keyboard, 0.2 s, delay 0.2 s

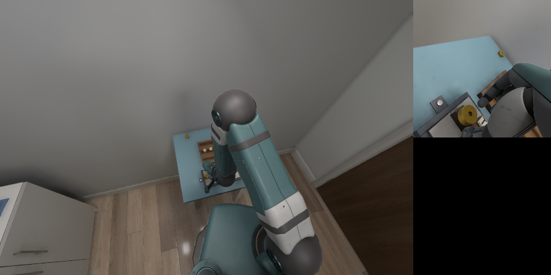R 11 842 332, 2 100 3, -50 -1 87, 21, tips 15 21 124, 15 72 125, 7 44 75. Base. Head 14 56. Camera 900, 0 83 56, 100 0 0

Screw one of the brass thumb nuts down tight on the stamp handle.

> a12 r1 s1 q2 x11 thumb 0 1 0 index 0 1 0
